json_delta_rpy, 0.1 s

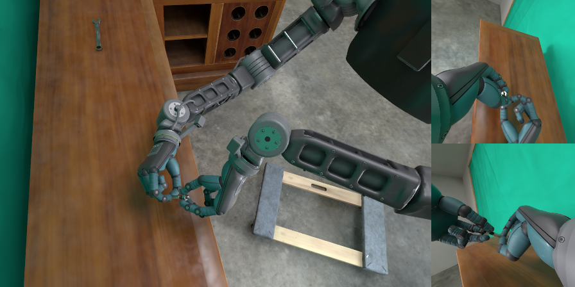R 735 -96 1056, 26 87 -42, 82 3 58, 0, tips 18 35 106, 20 50 107, 6 45 63, -10 43 56. L 704 -78 1082, 57 -60 -56, -30 -79 54, 7, tips 15 -35 124, 24 -57 126, 6 -57 125, -10 -41 65. Base. Camera 827 66 1629, -40 -33 -85, -78 62 13

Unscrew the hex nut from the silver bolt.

{"left": {"position": {"x": 0.4, "y": 0.2, "z": 0.2}, "rotation": {"roll": -3.5, "pitch": 3.9, "yaw": 3.7}, "grip": 0.00, "ring": {"ring_x": 0.0, "ring_y": 0.0, "ring_z": -1.4}}}
